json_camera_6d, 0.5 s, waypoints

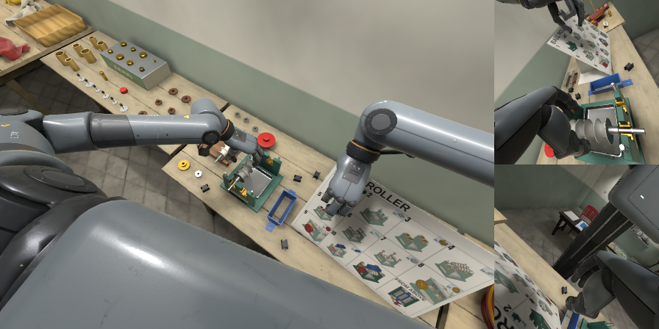R 229 93 522, 0 50 87, -49 76 -43, 27, tips 17 25 123, 25 68 125, 6 69 124, -13 40 67. L -8 -15 694, -1 47 88, -100 -7 3, 52, tips 17 -12 123, 27 -81 125, 6 -81 124, -13 -40 67. Base. Head 22 60. Camera 1547, 0 -50 -87
{"right": {"position": [0.229, 0.093, 0.522], "rotation": [0.870, 0.428, -0.244, -0.492, 0.755, -0.432], "gripper": 0.027, "thumb": [0.017, 0.025, 0.123], "index": [0.025, 0.068, 0.125], "middle": [0.006, 0.069, 0.124], "ring": [-0.013, 0.040, 0.067]}, "left": {"position": [-0.008, -0.015, 0.694], "rotation": [-0.079, 0.879, -0.470, -0.997, -0.074, 0.029], "gripper": 0.052, "thumb": [0.017, -0.012, 0.123], "index": [0.027, -0.081, 0.125], "middle": [0.006, -0.081, 0.124], "ring": [-0.013, -0.040, 0.067]}, "base": [0.000, 0.000, 0.000], "head": [0.379, 1.051]}

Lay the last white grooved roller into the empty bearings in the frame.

{"right": {"position": [0.229, 0.093, 0.522], "rotation": [0.870, 0.427, -0.244, -0.492, 0.756, -0.432], "gripper": 0.027, "thumb": [0.017, 0.025, 0.123], "index": [0.025, 0.068, 0.125], "middle": [0.006, 0.069, 0.124], "ring": [-0.013, 0.040, 0.067]}, "left": {"position": [-0.024, -0.053, 0.697], "rotation": [0.486, 0.770, -0.414, -0.874, 0.420, -0.245], "gripper": 0.054, "thumb": [0.017, -0.011, 0.123], "index": [0.027, -0.082, 0.125], "middle": [0.006, -0.082, 0.124], "ring": [-0.013, -0.040, 0.067]}, "base": [0.000, 0.000, 0.000], "head": [0.379, 1.050]}
